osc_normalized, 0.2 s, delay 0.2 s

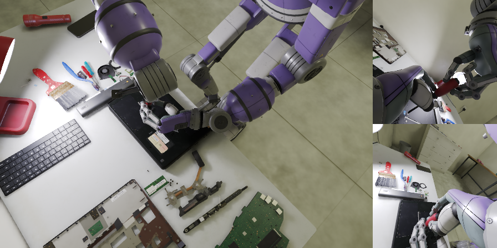R 434 -9 158, 3 2 -100, -53 -85 -4, 12, tips 16 35 123, 23 60 124, 7 63 124, -10 38 59. L 439 -14 107, 21 -98 -2, -98 -21 -5, 10, tips 16 -30 125, 21 -54 126, 4 -55 125, -10 -35 99. Base. Camera 655 340 788, -35 -30 -89, -76 65 8

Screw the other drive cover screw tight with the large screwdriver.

[0.000, 0.000, 0.006, 0.000, 0.000, 0.000, 1.00, 0.000, 0.000, 0.000, 0.000, 0.000, 0.000, 0.000, 0.000, 0.000, 0.000, 0.000, 0.000, 0.000, 0.000, 0.000, 0.000, 0.000, 0.000, 0.81, 0.000, 0.000, 0.000, 0.000, 0.000, 0.000, 0.000, 0.000, 0.000, 0.000, 0.000, 0.000, 0.000, 0.000, 0.000]
